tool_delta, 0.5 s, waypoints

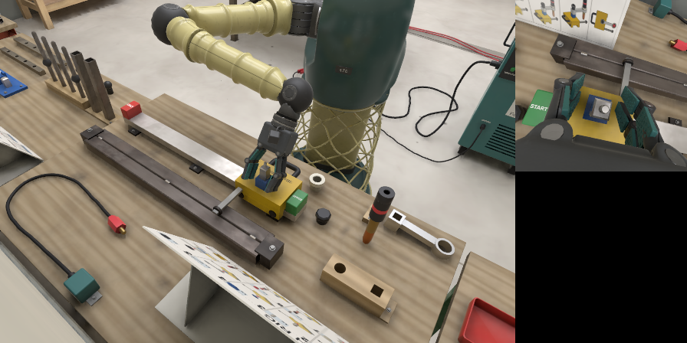R 16 647 609, -36 80 -48, -80 1 60, 64. Base. Camera 1611, 1 71 70, 100 -1 0

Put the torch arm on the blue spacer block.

R490469382518498471500 B500500500
